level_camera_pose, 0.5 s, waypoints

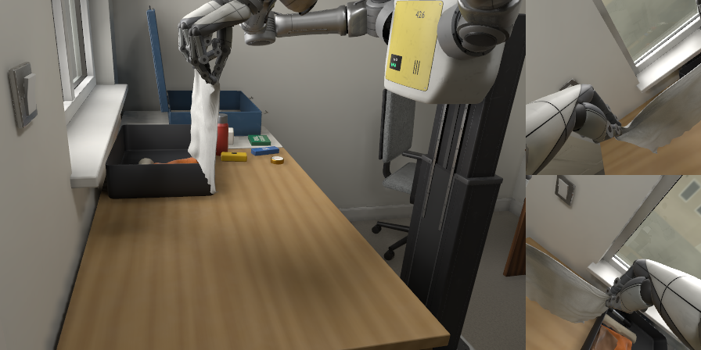R -158 131 1103, 0 100 1, -96 0 -29, 0, tips 18 50 134, 30 57 137, 7 52 135, -11 46 60. L -97 131 869, 0 100 -1, 98 0 22, 0, tips 17 -44 135, 21 -54 136, 7 -48 134, -11 -46 60. Base. Camera 551, 2 36 93, 100 -5 0
R460533526500600501404500471000t500500500i500500500m500500500r500500500 L476533467500600499598500522000t500500500i500500500m500500500r500500500 B500500500

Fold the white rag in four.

R460546526t503527486i491481492m499488493r500499500 L476547467500600499598500522000t504469486i500517493m498511493
